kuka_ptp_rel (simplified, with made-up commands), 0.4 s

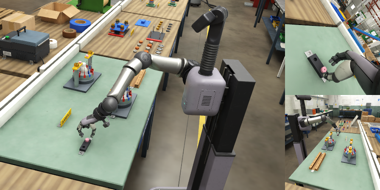R joints 106 -4 52 70 -101 -53 91, 592 103 54, 0 0 -100, 99 -11 0, 32, tips 13 17 105, 20 62 105, 5 62 106, -8 34 56. Torso joints 775. Base. Camera 536 1289 1000, -13 -85 -51, -99 9 11

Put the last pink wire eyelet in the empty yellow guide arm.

PTP_REL {A1 0.03, A2 0.10, A3 -0.02, A4 0.05, A5 0.19, A6 -0.09, A7 -0.05}
GRIP(32.3)
